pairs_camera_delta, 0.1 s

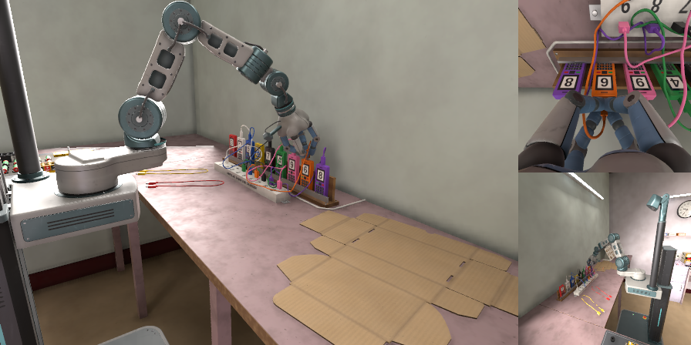R 151 -66 1111, 42 75 52, 12 -61 78, 5, tips 0 -8 154, 7 0 154, 0 15 156, -17 0 157. Base. Camera 416, 1 -95 -30

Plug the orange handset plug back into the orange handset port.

position x=+0 y=+7 z=+2 grip=-5 thumb thumb_x=+0 thumb_y=+29 thumb_z=-23 index index_x=-41 index_y=+0 index_z=-41 middle middle_x=+0 middle_y=-49 middle_z=-46 ring ring_x=+50 ring_y=+0 ring_z=-47
